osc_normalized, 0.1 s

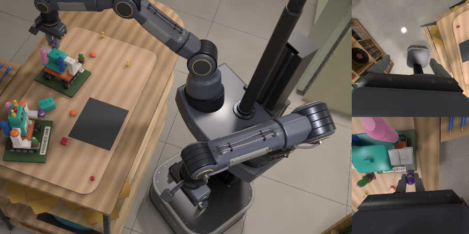R 437 -665 981, 0 0 -100, 47 -88 0, 21. L 475 198 1190, 0 0 -100, 0 -100 0, 110. Base. Camera 860 433 2237, -42 -36 -83, -79 60 13

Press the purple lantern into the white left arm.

[0.001, 0.002, -0.001, 0.000, 0.000, 0.000, 1.00, 0.000, 0.000, 0.000, 0.000, 0.000, 0.000, -1.00, 0.000, 0.000, 0.000]
